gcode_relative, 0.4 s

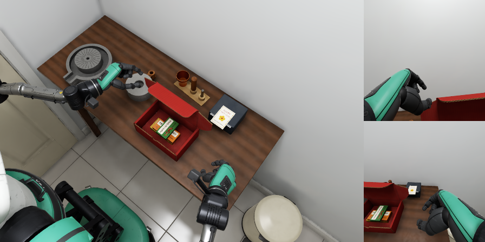R 473 -330 1045, 16 55 -82, 97 -26 1, 14, tips 15 26 125, 15 67 126, 6 43 75, -10 40 66, -21 39 60. L 567 52 1081, 64 -49 -59, -75 -23 -62, 14, tips 15 -26 124, 15 -67 125, 7 -44 74, -10 -40 66, -21 -39 60. Base. Camera 227 -416 1882, 34 27 -90, 62 -78 0

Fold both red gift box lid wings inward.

T1 G91 G1 X0.0 Y0.0 Z0.0 A0.0 B0.0 C0.0 S13.8
T2 G91 G1 X29.9 Y27.5 Z-14.6 A-11.6 B10.3 C-4.3 S14.0
